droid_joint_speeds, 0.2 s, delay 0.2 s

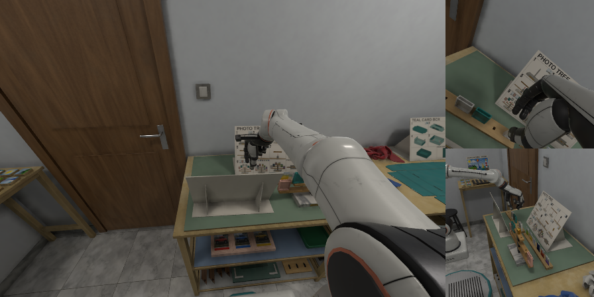R joints 8 -9 109 -7 49 -23, 586 -40 195, 0 -1 -100, 100 -2 0, 27, tips 21 42 177, 33 90 179, 9 90 178, -14 57 94, -31 56 84. Torso joints 387. Base. Camera 30 148 635, 84 -8 -53, -9 -100 0

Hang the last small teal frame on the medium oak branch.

[-0.22, 0.15, 0.13, -0.10, -0.32, 0.40, 0.80, 0.000, 0.000, 0.000, 0.000, 0.000, 0.000, 0.000, 0.000, 0.000, 0.000, 0.000, 0.000, 0.000, 0.000, 0.000, 0.000, 0.000, 0.000, 0.00]
